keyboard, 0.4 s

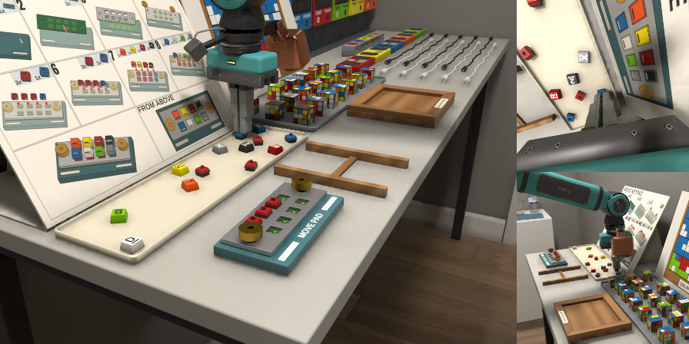R -27 266 806, 0 100 0, -79 0 61, 3. Camera 293, 0 40 92, 100 1 0

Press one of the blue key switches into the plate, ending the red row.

> r15 s3 q1 x2
